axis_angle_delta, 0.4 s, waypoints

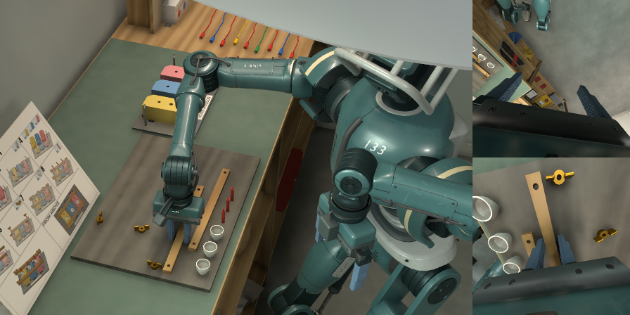R 462 -167 29, 0 0 -100, 80 -60 0, 27. L 323 263 345, 0 0 -100, 0 100 0, 110. Base. Camera 879 947 1336, -34 -67 -66, -91 42 4

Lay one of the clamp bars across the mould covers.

right position: -2.3 -3.2 0.0; rotation: -0.24 0.97 0.01 0.1
left position: 0.0 0.0 0.0
base: 0.0 0.0 0.0
